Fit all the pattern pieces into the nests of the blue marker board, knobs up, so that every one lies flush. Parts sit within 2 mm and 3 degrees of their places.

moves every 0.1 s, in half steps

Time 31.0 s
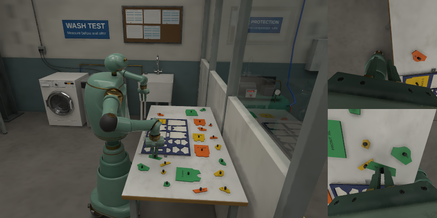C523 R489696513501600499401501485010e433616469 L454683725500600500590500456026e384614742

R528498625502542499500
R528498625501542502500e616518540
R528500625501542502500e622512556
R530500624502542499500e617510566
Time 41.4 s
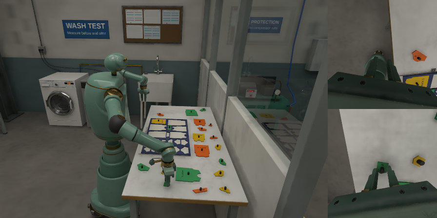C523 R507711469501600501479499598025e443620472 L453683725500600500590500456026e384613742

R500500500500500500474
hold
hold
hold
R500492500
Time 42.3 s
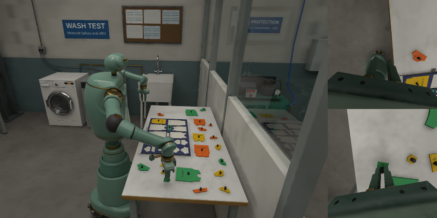C523 R507702470501600501473500596011e440618471 L453683725500600500590500456026e384613742

R498448547501450502500
R497460564501432502500
R495482578501418502500
R496498584500412500500
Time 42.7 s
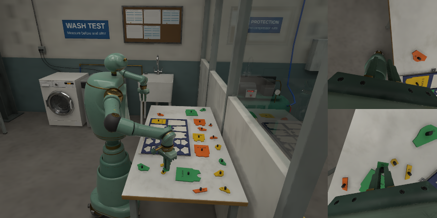C523 R506695485500600501428500569011e438617470 L453683725500600500590500456026e384613742

R496500584500410500500
R495500585502410499500
R496500587502408499500
R495500585500408500500
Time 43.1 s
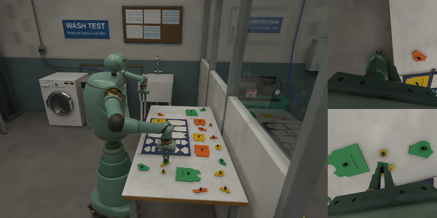C523 R505696503501600501400500509011e442618471 L453683725500600500590500456026e384613742

R495500585500408500500
R496498584500410500500
R496498584502410499500e543506517
R496500584502410499500e548504521
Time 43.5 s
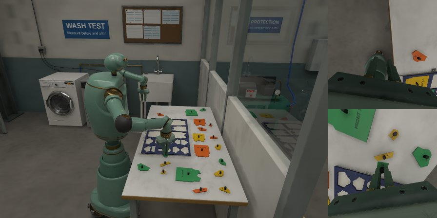C523 R504695521500600501416501445011e450620474 L453683725500600500590500456026e384613742

R496500584502408499500
R495500585500408500500
R495498585500410500500
R495498585502410499500
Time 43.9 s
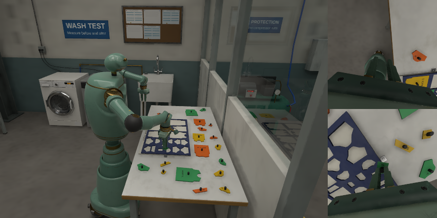C523 R504695539500600500468500405011e461622480 L453683725500600500590500456026e384613742

R495500583502410499500
R496502584502416499500
R496504584501428497500
R496512577499450498500
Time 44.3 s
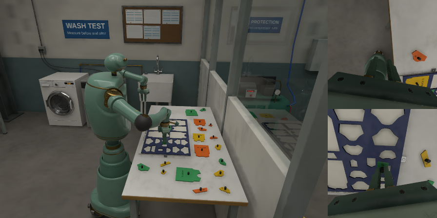C523 R503696557501600501525500403011e473626489 L454683725500600500590500456026e384613742

R496526565500474500500
R497534545502490499500
R499532524
R498524508
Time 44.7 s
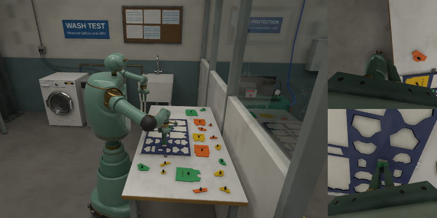C523 R503703565501600501533500406011e479631497 L454683725500600500590500456026e384613742

R498516501500500500500
R500510500
hold
R500502500
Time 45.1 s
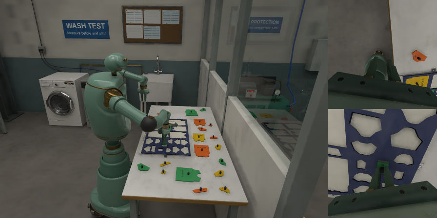C523 R503705565501600501533500406011e479633498 L454683725500600500590500456026e384613742

hold
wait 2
R499500498
R499502498498500501500
R499506498
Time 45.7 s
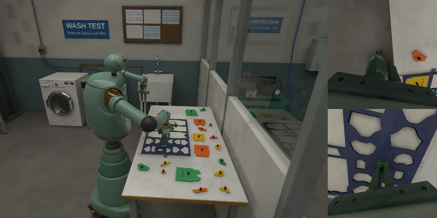C523 R503705565500600500533500406011e479633498 L453683725500600500590500456026e384613742

R500510500
R499512498
R499514498
R499510498
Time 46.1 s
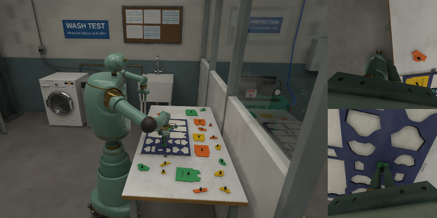C523 R503708565500600500533500406011e479634498 L453683725500600500590500456026e384613742

R500506500
hold
hold
R500502500500500500515
hold
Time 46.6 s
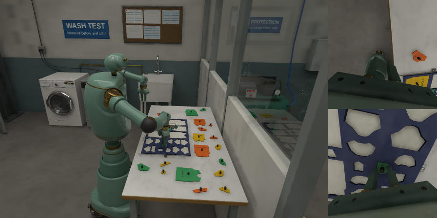C523 R503709565500600500533500406026e479635499 L453683725500600500590500456026e384613742

hold
hold
R499490498
R500478500
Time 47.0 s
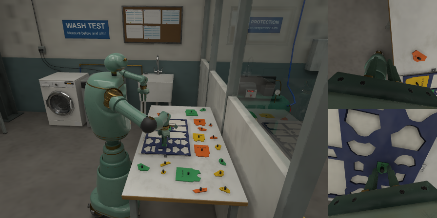C523 R503708565500600500533500406026e479634499 L453683725500600500590500456026e384613742

R501462494500506500500
R499450484501514502500
R498452461500532500500
R499466433500552500500
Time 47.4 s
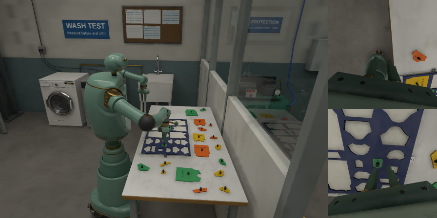C523 R502698559500600500516500401026e477629494 L454683725500600500590500456026e384613742

R499480409500572500500
R501492393500584500500
R499498383498592501500
R498500381498592501500
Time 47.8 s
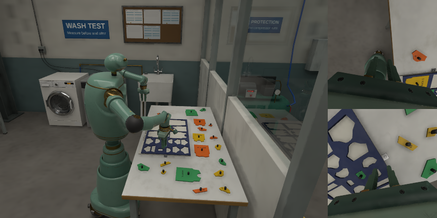C523 R503697539500600500464500407026e462624481 L453683725500600500590500456026e384613742

R499500380500594500500
R500500382500594500500
R499500380498594501500
R499498380498594501500
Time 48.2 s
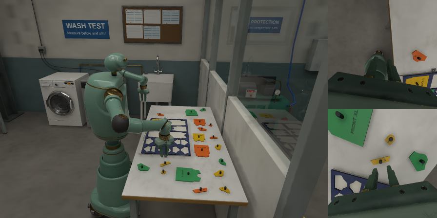C523 R502697511500600501409500460026e446620473 L453683725500600500590500456026e384613742

R499506390498586501500
R500518406498574501500
R500526435498552501500
R500528464499528498500
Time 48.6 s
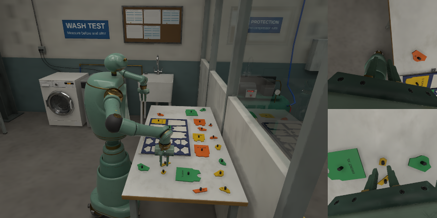C523 R502701494499600501400499507026e439618471 L453683725500600500590500456026e384613742

R499524484499510498500
R499516496
R498510501
R498506501500500500500
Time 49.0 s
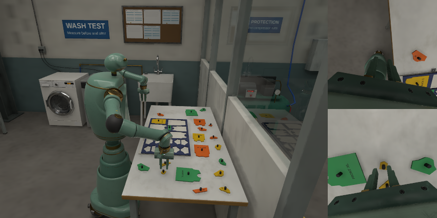C523 R502704493500600500400500509026e440618471 L453683725500600500590500456026e384613742

R500502500
hold
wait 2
R498508504
R494516506
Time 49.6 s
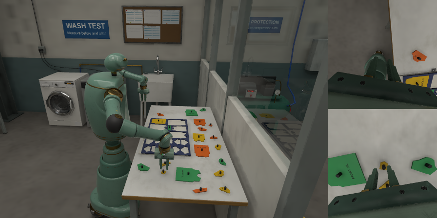C523 R502705493500600500400500509026e440619471 L453683725500600500590500456026e384613742

R496522505
R499524503
R498520501
R498514501
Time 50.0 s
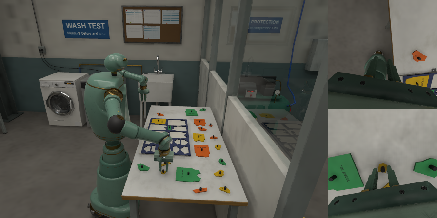C523 R502710494500600500400500509026e442620471 L453683725500600500590500456026e384613742

hold
hold
hold
R500498500500500500474
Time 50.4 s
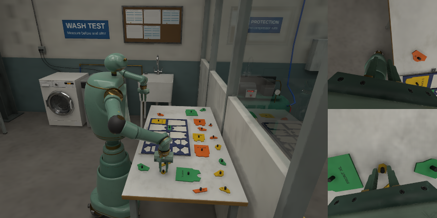C523 R502711494500600500400500509026e442620471 L453683725500600500590500456026e384613742

hold
R500500500
hold
R500492500
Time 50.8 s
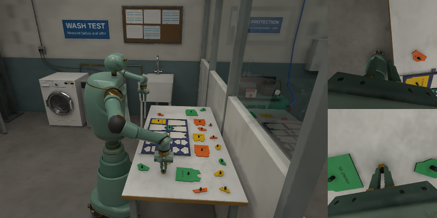C523 R502711494500600500400500509011e442620471 L453683725500600500590500456026e384613742

R500478500
R500462507500496500500
R499450517500486500500
R498448540500470500500
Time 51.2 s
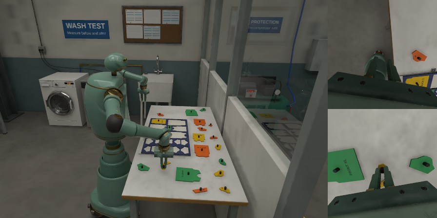C523 R502704495500600500400500504011e440618471 L453683725500600500590500456026e384613742

R501448569500448500500
R501462595500428500500
R502482611501416502500e554510517
R502496621501408502500e571512527
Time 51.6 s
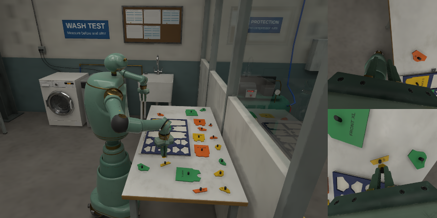C523 R502696517500600500413500450011e446619473 L453683725500600500590500456026e384613742

R502498621500408500500
R500500625500404500500
R499500624503406501500
R500500625503406501500
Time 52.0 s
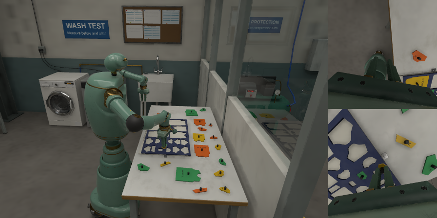C523 R502696543499600500466500406011e463623481 L453683725500600500590500456026e384613742

R500500625502406499500
R501502624502412499500e583518581
R500508623500426500500
R501518613500450500500
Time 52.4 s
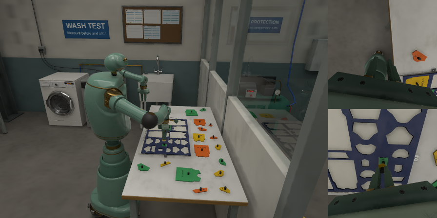C523 R503697569500600499525499403011e481628498 L453683725500600500590500456026e384613742

R500530597502472499500
R500536568502488499500
R499532534
R501524512
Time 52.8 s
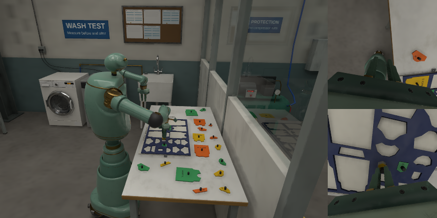C523 R503704582500600499533499406011e488633512 L454683725500600500590500456026e384613742

R501518502
R500510500
R500504500
R499502498
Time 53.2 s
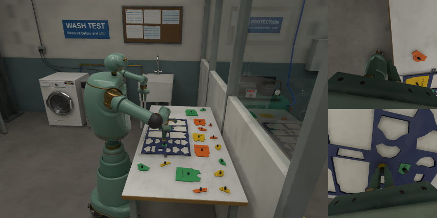C523 R503706582500600500533500406011e488635512 L453683725500600500590500456026e384613742

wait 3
R500500500
hold
R498500501501502502500
R497500499
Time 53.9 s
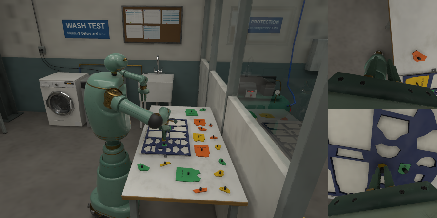C523 R503706582500600500532500405011e488635512 L453683725500600500590500456026e384613742

R499502498
R499504498502500499500
R500508500
R500512500
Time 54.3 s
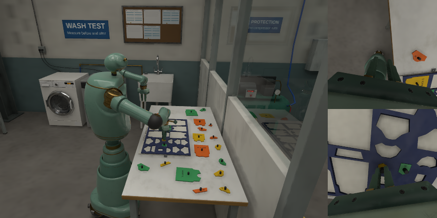C523 R502707582500600501532501405011e487636512 L453683725500600500590500456026e384613742

R500510500
hold
R500502500
hold
hold
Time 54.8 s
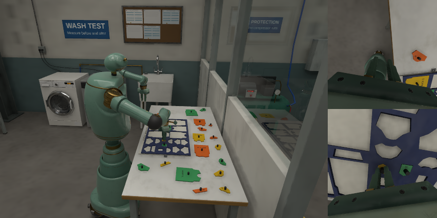C523 R503709582500600501532501405011e487637512 L453683725500600500590500456026e384613742

R499502498500500500515
hold
hold
hold
R500490500
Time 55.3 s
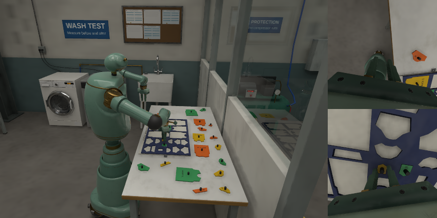C523 R502709582500600501532501405026e487637512 L454683725500600500590500456026e384613742

R500478500
R500462493500502500500
R499450481500506500500
R500452457500512500500
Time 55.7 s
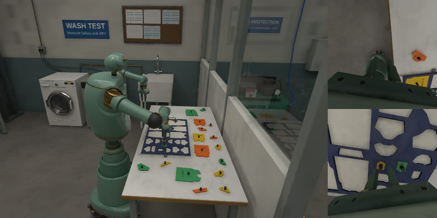C523 R503703581500600501531501405026e487632509 L454683725500600500590500456026e384613742

R500466425499522503500
R503480397499530503500
R503492375500536500500
R504498365500540500500
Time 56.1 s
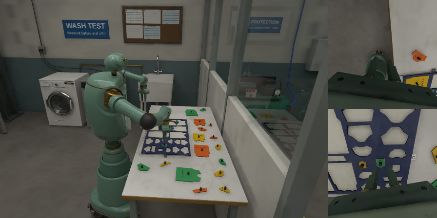C523 R503697563500600501514501401026e476627493 L454683725500600500590500456026e384613742

R504500365498540501500
R504500362498540501500
R504500365497538499500
R503506375497536499500
